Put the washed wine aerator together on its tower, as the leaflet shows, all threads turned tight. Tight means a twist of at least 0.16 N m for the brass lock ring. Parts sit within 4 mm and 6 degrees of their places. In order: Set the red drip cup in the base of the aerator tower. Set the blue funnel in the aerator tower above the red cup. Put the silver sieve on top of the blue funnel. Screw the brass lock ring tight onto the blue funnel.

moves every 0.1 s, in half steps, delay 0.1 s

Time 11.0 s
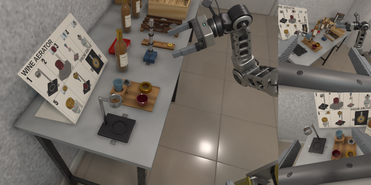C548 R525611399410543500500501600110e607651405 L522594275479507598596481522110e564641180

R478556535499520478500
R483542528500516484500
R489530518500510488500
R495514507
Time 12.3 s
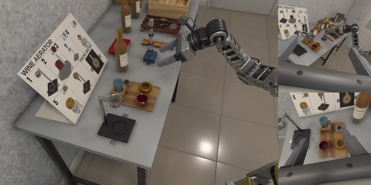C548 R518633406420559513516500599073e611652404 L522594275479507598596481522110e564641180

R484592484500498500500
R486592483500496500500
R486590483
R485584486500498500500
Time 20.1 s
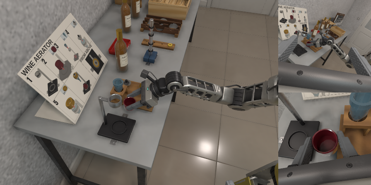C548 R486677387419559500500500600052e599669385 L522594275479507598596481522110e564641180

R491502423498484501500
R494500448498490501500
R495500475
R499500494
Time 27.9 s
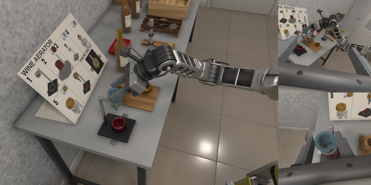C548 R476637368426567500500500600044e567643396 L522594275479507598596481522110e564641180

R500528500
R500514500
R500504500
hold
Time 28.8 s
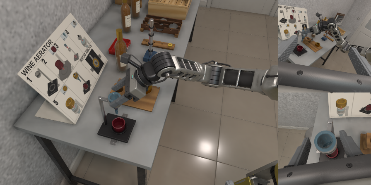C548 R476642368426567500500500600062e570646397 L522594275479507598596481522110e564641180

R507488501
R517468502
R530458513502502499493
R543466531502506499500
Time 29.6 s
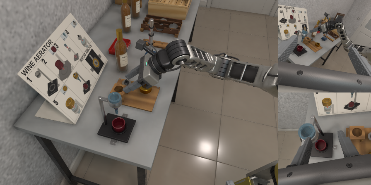C548 R488638381426567507510500600055e579643404 L522594275479507598596481522110e564641180

R514564591500518500500
R510566591500520500500
R507566590500520500500
R505568589500520500500
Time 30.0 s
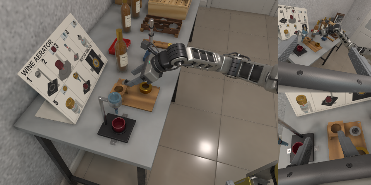C548 R491652401428567517524500597055e593645408 L522594275479507598596481522110e564641180

R504566588501518502500
R502562581501518502500
R503552567502514499500
R504538548502510499500
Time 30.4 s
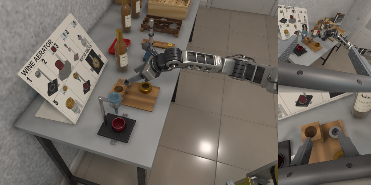C548 R492666419430567527536500593055e600647408 L522594275479507598596481522110e564641180

R502522529500506500500
R501508511
hold
hold
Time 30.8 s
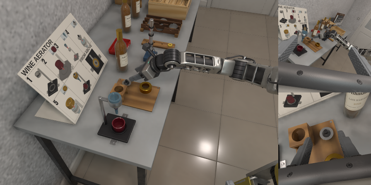C548 R492670424432567529540500592055e601648407 L522594275479507598596481522110e564641180

hold
R487516505500500500477
R472536511
R462550514
R460554518
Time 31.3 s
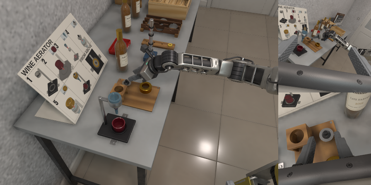C548 R490674426432567529540500592032e598650406 L522594275479507598596481522110e564641180

R467546514
R475530509
R489514504
hold
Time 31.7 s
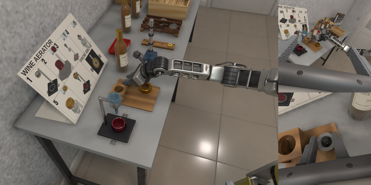C548 R482683429432567529539500592032e591652402 L522594275479507598596481522110e564641180

hold
R501500502500502500477
hold
R500500500500500500500
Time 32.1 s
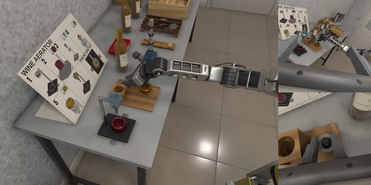C548 R482684429432567530540500592012e591653402 L522594275479507598596481522110e564641180

hold
R500496500500500500497
R499476498
R500450491500498500500
R498428469500490500500
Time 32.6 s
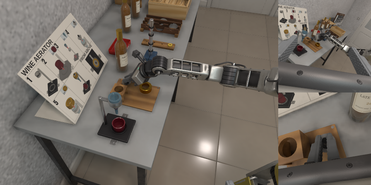C548 R482680429432567530540500592011e591652402 L522594275479507598596481522110e564641180

R498418444500484500500
R497416430500482500500
R498418423500480500500
R497420421500478500500
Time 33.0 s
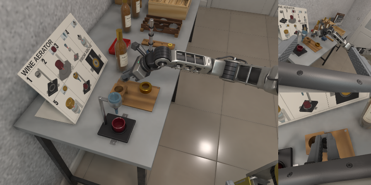C548 R482663416429567522529500596011e590648405 L522594275479507598596481522110e564641180

R498420423500478500500
R498420423500478500500
R498420423500478500500
R497424426499480498500
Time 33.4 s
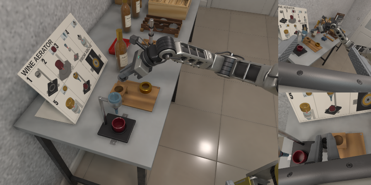C548 R481645399426567510513500599011e585643407 L522594275479507598596481522110e564641180

R498430432500482500500e454486487
R498446448500486500500
R499466466498490501500
R498484485
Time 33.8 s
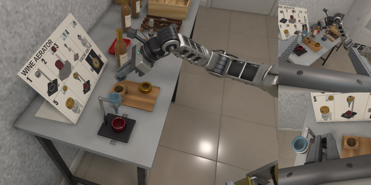C548 R481632386426567501501500600011e576640405 L522594275479507598596481522110e564641180

R500496496500498500500
hold
R500500500
R498500497
R493500479
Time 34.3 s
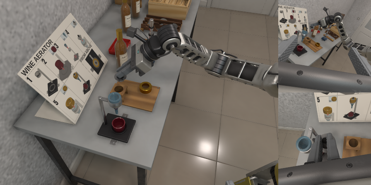C548 R481631385426567500500500600011e575639404 L522594275479507598596481522110e564641180

R488502459
R483502438
R481502430
R485508444
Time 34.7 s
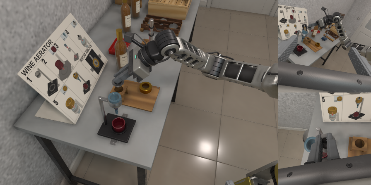C548 R479631377426567500500500600011e570640401 L522594275479507598596481522110e564641180

R489518465
R496524484
R500526496
R500524500
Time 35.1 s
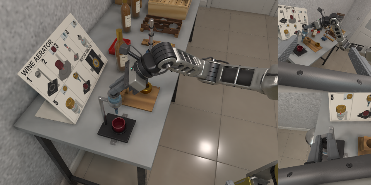C548 R476634368426567500500500600011e566642397 L522594275479507598596481522110e564641180

R500522500
R500514500
hold
hold
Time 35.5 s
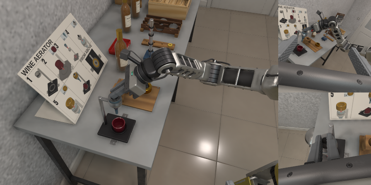C548 R476638368425566500500500600011e568644397 L522594275479507598596481522110e564641180

R500504500499500498518
hold
hold
hold
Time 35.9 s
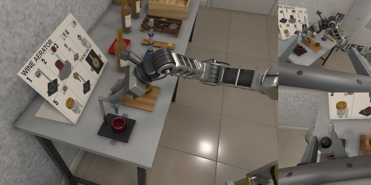C548 R476639368426567500500500600029e568644397 L522594275479507598596481522110e564641180

R503496501
R510480501
R519464505502498499540
R526468517503494494540
R530486533506488485540
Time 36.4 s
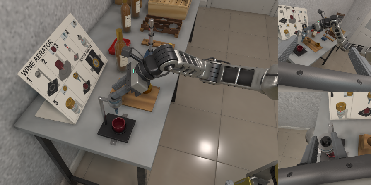C548 R478635368426567500499500600037e568642398 L522594275479507598596481522110e564641180

R530512550507482480510
R531534558509478474500e528486525
R529546564510478474500e526488522
R529546564512476473500
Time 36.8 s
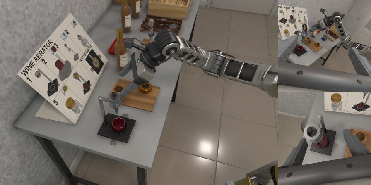C548 R484635376434575496489496599078e573638404 L522594275479507598596481522110e564641180

R530548561510476474500
R529550559510478474500
R528554558512478473500
R527554556512478473500
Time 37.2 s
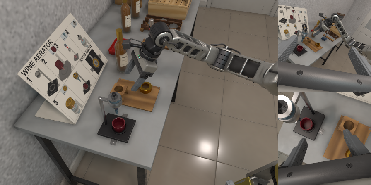C548 R491647392454589492468492594078e578635408 L522594275479507598596481522110e564641180

R527554556510478474500
R527556556510476474500
R528556558510476474500
R527556556510478474500
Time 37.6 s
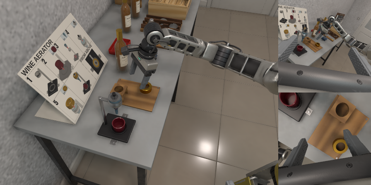C548 R497659404475597493451493587078e578632409 L522594275479507598596481522110e564641180

R525554552510480474500
R522548547510480476500
R518536536509484483500
R511524524506490490500
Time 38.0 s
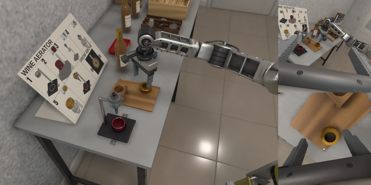C548 R503671416495600497436499577078e576631408 L522594275479507598596481522110e564641180

R504512511
R501504502501498497500
hold
hold
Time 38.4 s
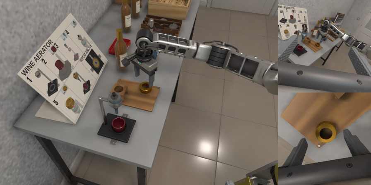C548 R504674419500600500433500574078e575631408 L522594275479507598596481522110e564641180

R504516507
R509536511
R510554510
R506560506
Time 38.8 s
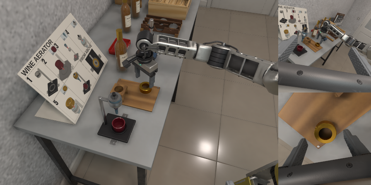C548 R505678420500600500433500574078e576632408 L522594275479507598596481522110e564641180

R502550503
R500534500
R500518500
hold
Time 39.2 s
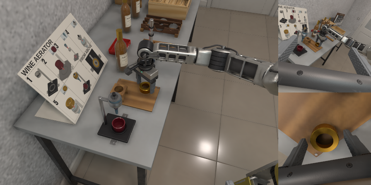C548 R506688421500600500433501574078e577635407 L522594275479507598596481522110e564641180

hold
R500500500500500500476
hold
hold
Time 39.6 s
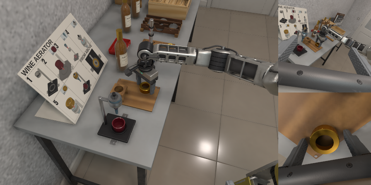C548 R506689421500600500433500574069e577635407 L522594275479507598596481522110e564641180

hold
R502496499
R501476497
R497454495500496500500e499490503
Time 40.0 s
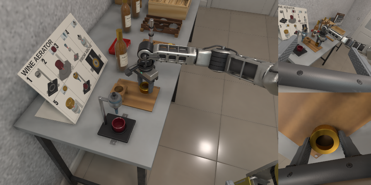C548 R506688420500600500433500574057e577635407 L522594275479507598596481522110e564641180

R492438482501486502500e492488502
R487432468500474500500e486484499
R484432459500468500500e479484496
R483436454500466500500
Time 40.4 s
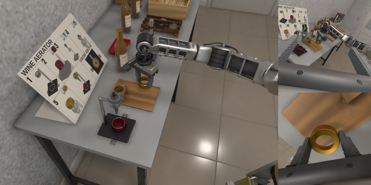C548 R504675416500600500423500564057e575633408 L522594275479507598596481522110e564641180

R483438454500464500500
R482438453499464498500e475468496
R481440451499464498500e474456499
R481442451500466500500e476456498
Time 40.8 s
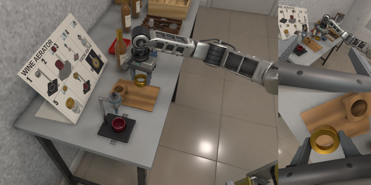C548 R500661405500600500409500541057e570628406 L522594275479507598596481522110e564641180

R480444449498466501500e473460492
R479446447498464501500e472456491
R479448447500464500500e473456488
R480448445500464500500e471454484
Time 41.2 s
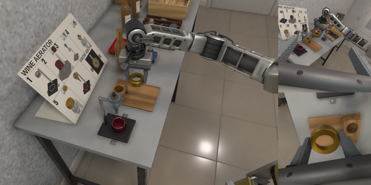C548 R496649394500600500401500515057e564618405 L522594275479507598596481522110e564641180

R479448443500464500500e470456480
R477450444500466500500e468454477
R479456447500468500500e473452476 Le500500500
R481460451498470501500e476452477
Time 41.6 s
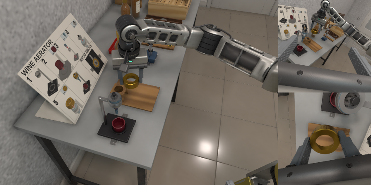C548 R491638382500600500401500489057e558608401 L522594275479507598596481522110e564641180

R486468462498478501500e482468480
R491480475500486500500e487480485
R496492489e493488492
R498496497500498500500
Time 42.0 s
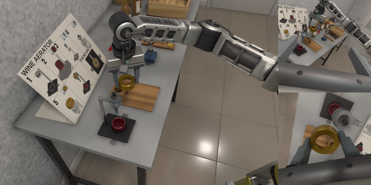C548 R489632375500600500403500474057e554601397 L522594275479507598596481522110e564641180

hold
R501500502
R499500498
R481500488
R461500476e473480465
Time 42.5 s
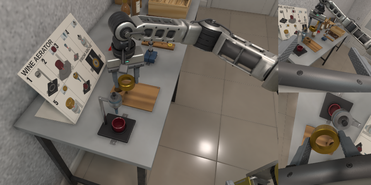C548 R488632374500600500403500474057e553600396 L522594275479507598596481522110e564641180

R452504468
R455508470
R471524482
R487538493
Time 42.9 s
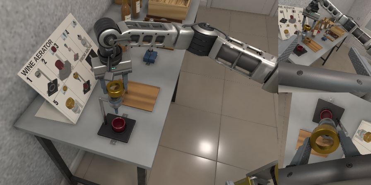C548 R479634368500600500403500474057e547597387 L522594275479507598596481522110e564641180

R497538499
R500528500
R500524500
R501522502
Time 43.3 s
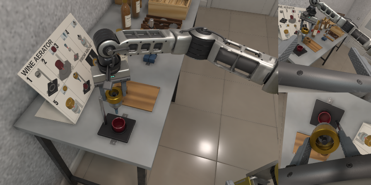C548 R478641368500600500403500474057e546601387 L522594275479507598596481522110e564641180

R501514502
hold
hold
R499502498500542500500
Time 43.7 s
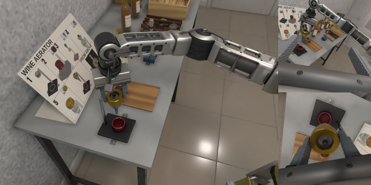C548 R478643368500600500403500474057e546602387 L522594275479507598596481522110e564641180

R499502498500584500500
R499502498500600500500
R499502498500602500500
R500502500500604500500
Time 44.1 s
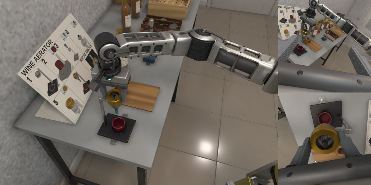C548 R478643368500600500405500532057e546602387 L522594275479507598596481522110e564641180

R500502500500604500500
R500502500500602500500
R501502497500602500500
R501502497500602500500
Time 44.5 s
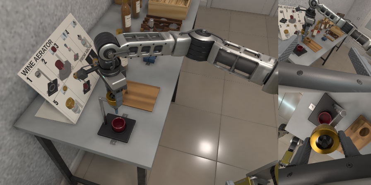C548 R478643368500600500455500589057e546603387 L522594275479507598596481522110e564641180

R501502497500602500500
R501502497500602500500
R501502497500602500500
R501502497500602500500
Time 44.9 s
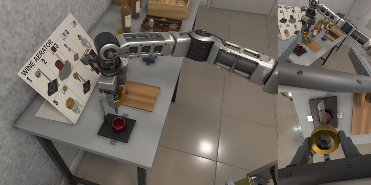C548 R478643368500600500530500596057e546603387 L522594275479507598596481522110e564641180

R501502497500602500500
R501502497500602500500
R501502497500602500500
R500502496500602500500
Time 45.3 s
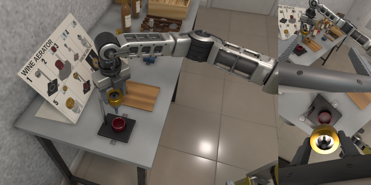C548 R478643368500600500588500548057e546604387 L522594275479507598596481522110e564641180

R500502496500602500500
R500502496500602500500
R500502496500602500500
R500502496500602500500
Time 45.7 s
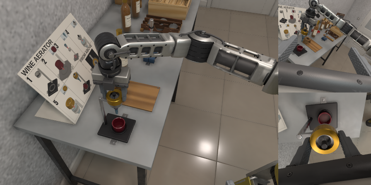C548 R478644368500600500596500474057e546604387 L522594275479507598596481522110e564641180

R500502496500594500514
R498502497500560500500
hold
hold
